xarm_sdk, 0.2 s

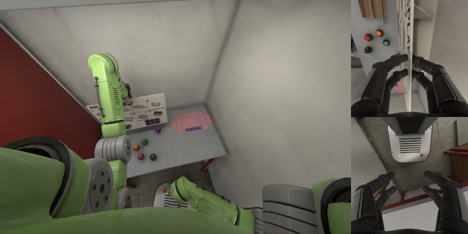R 132 -12 76, 0 0 -100, 1 100 0, 60, tips 18 -38 147, 18 37 147, -18 37 147, -18 -38 147. L 506 334 392, 19 7 -98, 92 33 20, 0, tips 18 4 146, 18 -9 146, -18 -9 146, -18 5 145. Base. Camera 103 10 882, 56 7 -82, 13 -99 0
right.set_servo_cartesian([132.2, -12.4, 76.1, 179.9, 0.0, 179.5])
right.set_gripper_position(403)
right.move_thumb(18.4, -38.3, 146.6)
right.move_index(18.4, 37.4, 146.8)
right.move_middle(-18.4, 37.4, 146.8)
right.move_ring(-18.4, -38.0, 146.6)
left.set_servo_cartesian([506.1, 334.3, 391.6, 168.5, 0.1, 109.8])
left.set_gripper_position(0)
left.move_thumb(18.4, 4.2, 145.6)
left.move_index(18.4, -9.2, 146.0)
left.move_middle(-18.4, -8.7, 146.0)
left.move_ring(-18.4, 4.9, 144.9)
base.move(0.0, 0.0, 0.0)

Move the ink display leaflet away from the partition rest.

right.set_servo_cartesian([132.0, -12.3, 76.1, 179.8, 0.0, 179.5])
right.set_gripper_position(405)
right.move_thumb(18.4, -38.2, 146.7)
right.move_index(18.4, 37.7, 146.8)
right.move_middle(-18.4, 37.7, 146.8)
right.move_ring(-18.4, -38.4, 146.8)
left.set_servo_cartesian([506.3, 382.2, 388.6, 168.0, -0.2, 109.9])
left.move_thumb(18.4, -13.0, 136.2)
left.move_index(18.4, 19.5, 129.4)
left.move_middle(-18.4, 18.6, 130.4)
left.move_ring(-18.4, -19.3, 130.6)
base.move(-0.1, -0.1, 0.0)
